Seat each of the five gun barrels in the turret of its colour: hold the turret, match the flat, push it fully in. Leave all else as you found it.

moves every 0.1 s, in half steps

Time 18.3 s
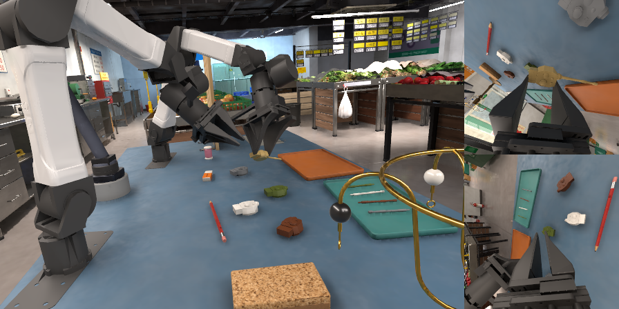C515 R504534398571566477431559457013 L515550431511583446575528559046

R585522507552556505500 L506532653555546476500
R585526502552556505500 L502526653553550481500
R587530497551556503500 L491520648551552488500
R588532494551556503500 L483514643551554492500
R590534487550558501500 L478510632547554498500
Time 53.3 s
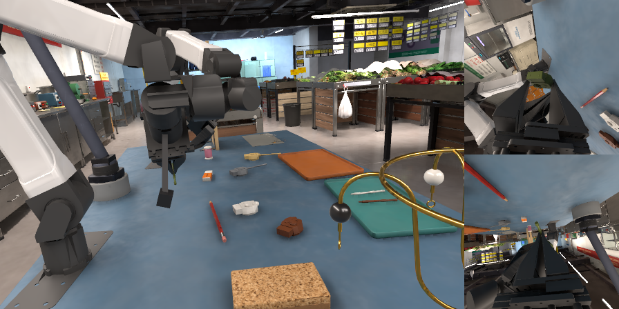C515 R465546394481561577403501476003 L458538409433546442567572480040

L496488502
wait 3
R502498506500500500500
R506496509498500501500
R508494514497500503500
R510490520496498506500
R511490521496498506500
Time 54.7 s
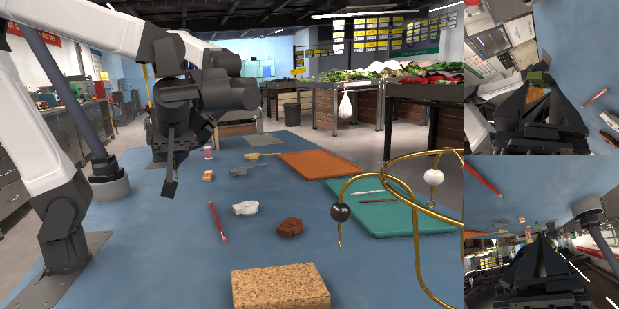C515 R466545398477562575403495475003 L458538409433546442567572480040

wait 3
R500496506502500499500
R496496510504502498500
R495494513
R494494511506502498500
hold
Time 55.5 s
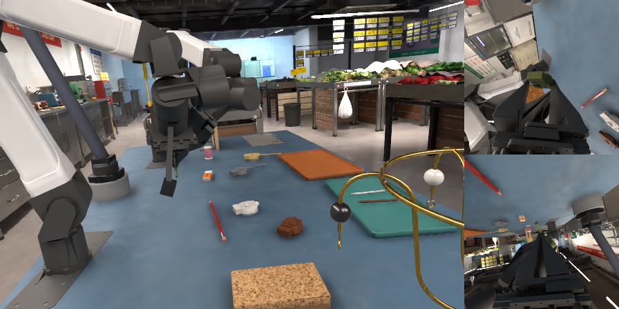C515 R466544399478561576403496476003 L458538409433546442567572480040

R493498505
hold
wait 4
R502498499500500500500
R508498493498500501500
R510500492496498502500
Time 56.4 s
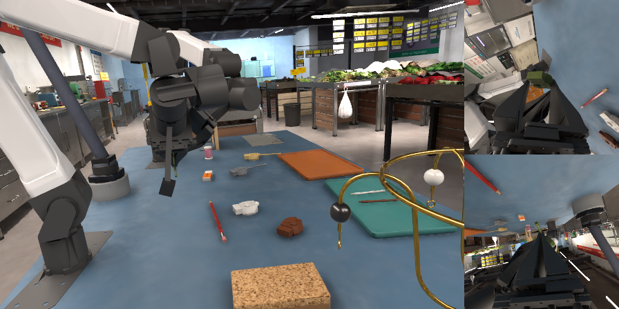C515 R465544399479561576403496476003 L458538409433546442567572480040

R510500492
hold
R507498497497500499500
hold
hold
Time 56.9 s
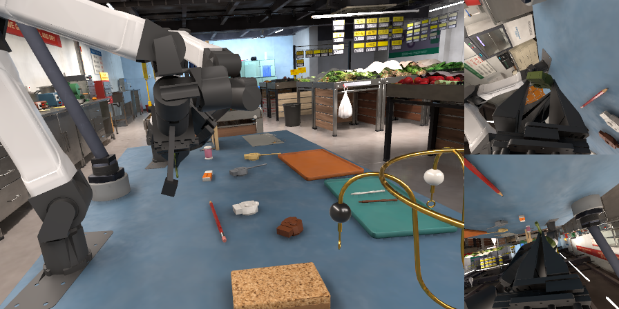C515 R466544398477562575403495475003 L458538409433546442567572480040

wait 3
R499500503500500500500
R494500507503500501500
R492500507504500500500
R490500508
hold
R493498505
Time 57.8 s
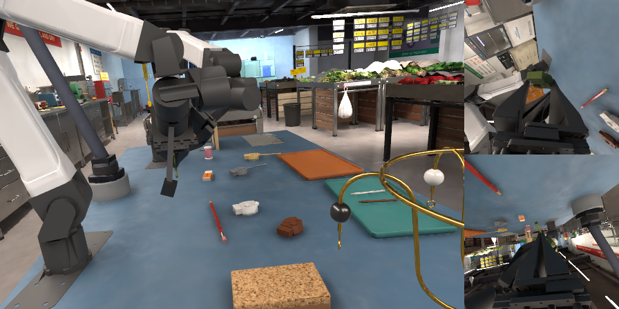C515 R466544399477561576403495475003 L458538409433546442567572480040

hold
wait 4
R497488514509498501500 L506494489490502496500
R495476524518496501500 L517500478484502487500
R492460538529494503500 L525502462475504480500
R489444552541492505500 L539502447467504472500
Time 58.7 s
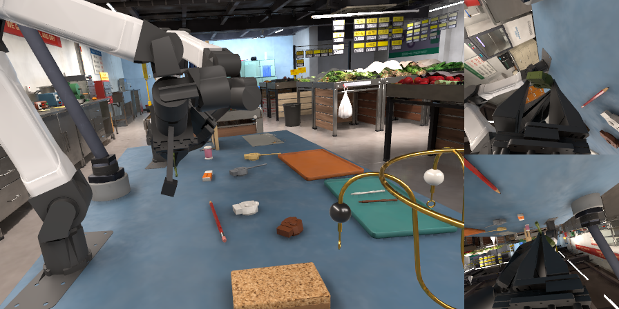C515 R465544400477560577404496474003 L458539408433546442567571479040

R485426564551490507500 L552502436458504465500
R482410577559490508500 L563502422451504459500
R477402583565488510500 L569500414445506455500
R474396584567486510500 L569498409444506452500
R474396584568486509500 L571498409
R475400581566486508500 L570498411444506454500
R481418570554490506500 L556498425454504462500
R486438555541492505500 L542498444465504471500
R490458539528496504500 L528498463475502482500
R495476519513498501500 L516498481487502490500
R499492503502500499500 L500496496497500499500
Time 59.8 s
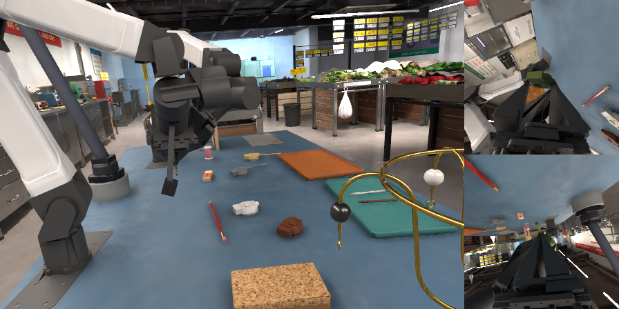C515 R466544400477559577403495474003 L459538408433546441567571479040

R502504488493502499500 L490494508505500507500
R504510483488502498500 L489492515507500508500
R503512481486502497500 L487492516507500508500
hold
L486494514
L486494514507500508500
hold
R503512481
R504514479
R505516474488500498500
R509512475491500499500
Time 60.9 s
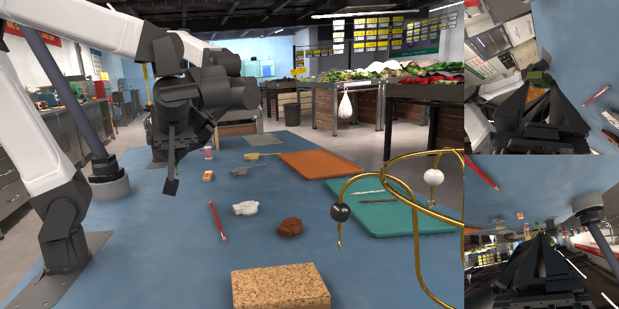C515 R466544400477559577404497473003 L459538408433546442567571478040

R512506476493500503500
R511504478
L486494519
hold
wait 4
R511508480
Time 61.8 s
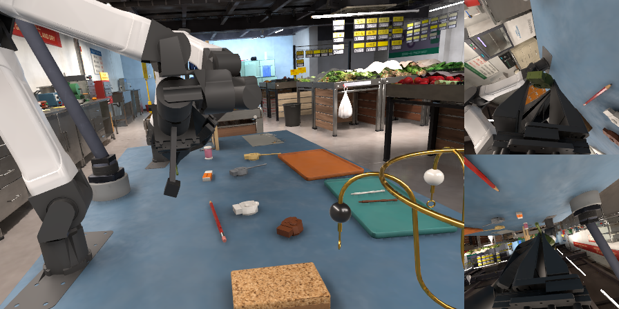C515 R466543399474558577404494473003 L459538408433545441567570477040

R511510478
R511506478493500499500
R509504479496500500500
R507504480489502500500
R507506480485502500500
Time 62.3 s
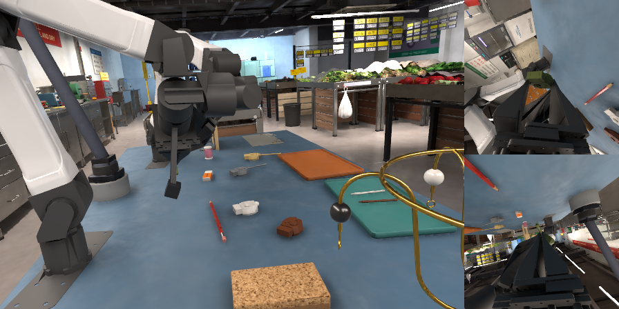C515 R466543399473556578404493472003 L459538407433544440567570476040

R507508480481502501500
R507508480482502499500
hold
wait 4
R508508482488500498500
R508506482490500497500
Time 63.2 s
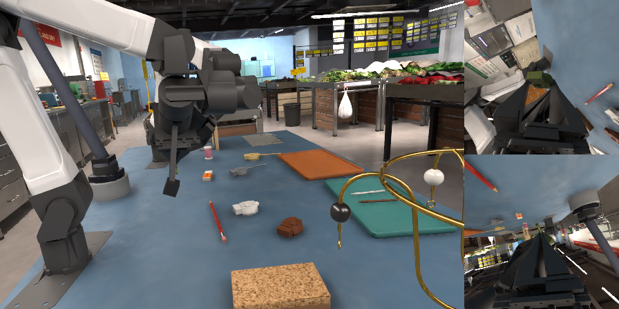C515 R466543398473557577404491472003 L459538407433544440567570476040

R509506479493500499500
R510506477496502500500
R510506477492502501500
R508508477487502499500
R508508477484502498500 L486500525518498508500
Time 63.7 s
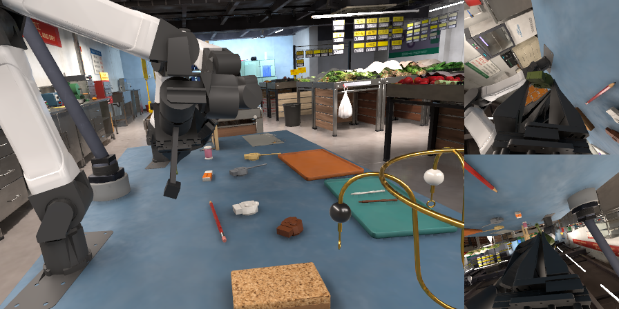C515 R466543398471556578404490472003 L459537407433543440567570475040

R510508477484502498500
R509508479 L487502527
hold
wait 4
R509508479488500498500
R509506479491500499500
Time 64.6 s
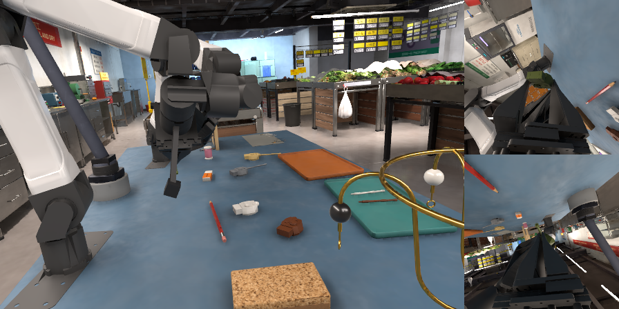C515 R466542398471556577405490472003 L459537407433543440567570475040

R509504479493500499500
R510504477495502498500
R510502477490502496500
R512502478486502493500
R513502479484502492500
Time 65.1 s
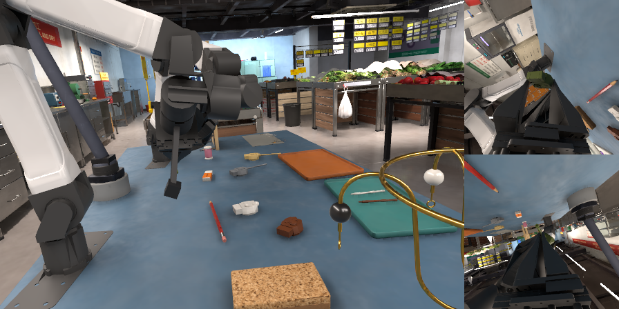C515 R466542397471556578405490472003 L459537406433543439567569474040

R511502480484502492500
hold
R512504482486500493500
hold
R510498492
